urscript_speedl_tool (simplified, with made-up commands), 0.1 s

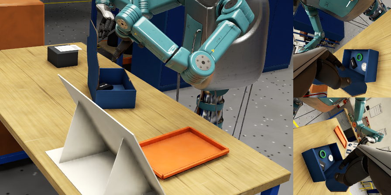R -146 555 1913, -24 92 -31, 53 -14 -84, 4, tips 16 33 123, 16 60 123, 6 44 73. L -62 528 1561, -41 90 14, -29 2 -96, 13, tips 15 -27 124, 15 -66 126, 6 -43 74. Base. Camera 765, 4 40 92, 100 -9 0

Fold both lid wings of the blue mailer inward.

right: speedl(in_tool([-0.054, 0.017, -0.023, -0.17, -0.52, -0.93]), a=5)
right: rq_move(253)
right: set_thumb([0.000, 0.000, 0.000])
right: set_index([0.000, 0.000, 0.000])
right: set_middle([0.000, 0.000, 0.000])
left: speedl(in_tool([-0.042, 0.003, 0.013, 0.25, -0.57, 0.87]), a=5)
left: rq_move(244)
left: set_thumb([0.005, -0.053, -0.015])
left: set_index([0.011, 0.060, -0.015])
left: set_middle([0.000, 0.000, -0.011])
set_base([0.000, 0.000, 0.00])
